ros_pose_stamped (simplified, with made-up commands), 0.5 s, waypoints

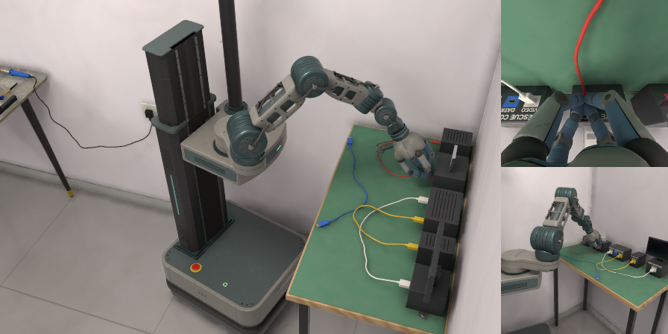R 661 240 61, 58 14 -80, 39 82 42, 0, tips 0 -11 159, 13 0 159, 0 8 157, -9 0 159. Camera 1088 -1201 1401, -47 58 -67, 81 59 -6
pose: {position: {x: 0.6607, y: 0.2400, z: 0.0605}, orientation: {x: 0.258, y: 0.913, z: 0.154, w: 0.276}}
gripper: {position: 0.0002}
thumb: {thumb_x: 0.0000, thumb_y: -0.0111, thumb_z: 0.1594}
index: {index_x: 0.0125, index_y: 0.0000, index_z: 0.1593}
middle: {middle_x: 0.0000, middle_y: 0.0080, middle_z: 0.1575}
ring: {ring_x: -0.0086, ring_y: 0.0000, ring_z: 0.1586}

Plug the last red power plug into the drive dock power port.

pose: {position: {x: 0.6658, y: 0.2417, z: 0.0621}, orientation: {x: 0.258, y: 0.913, z: 0.154, w: 0.276}}
gripper: {position: 0.0000}
thumb: {thumb_x: 0.0000, thumb_y: 0.0194, thumb_z: 0.1380}
index: {index_x: -0.0295, index_y: 0.0000, index_z: 0.1253}
middle: {middle_x: 0.0000, middle_y: -0.0291, middle_z: 0.1271}
ring: {ring_x: 0.0308, ring_y: 0.0000, ring_z: 0.1262}
